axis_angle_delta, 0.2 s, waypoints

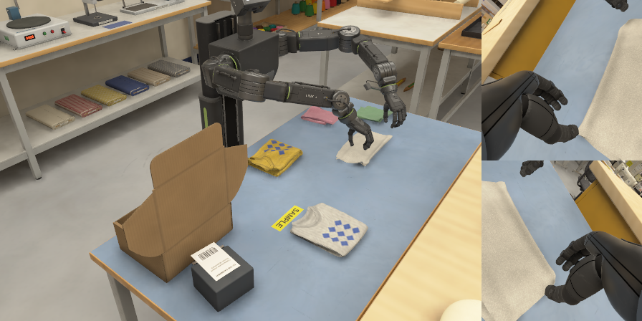R 631 -66 77, -2 -1 -100, 87 48 -2, 32, tips 13 17 104, 18 62 105, 3 61 105, -10 61 103, -24 64 92. L 654 151 78, -2 1 -100, -87 49 3, 32, tips 13 -17 105, 17 -61 105, 3 -61 105, -10 -62 102, -23 -64 92. Base. Camera 1176 -1332 882, -56 63 -55, 76 64 -4

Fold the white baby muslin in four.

right position: -2.3 0.3 1.3; rotation: 0.05 0.01 1.00 9.5; gripper: 3.2; thumb: 0.0 0.1 0.0; index: 0.1 0.0 0.0; middle: 0.1 0.1 0.0; ring: 0.0 0.0 0.0; little: 0.0 0.0 0.0
left position: -0.6 -0.2 1.3; rotation: -0.06 -0.05 -1.00 9.0; gripper: 3.2; thumb: 0.0 0.0 -0.1; index: 0.0 0.0 -0.1; middle: 0.0 0.0 0.0; ring: 0.0 0.0 0.0; little: 0.0 0.0 0.0
base: 0.0 0.0 0.0
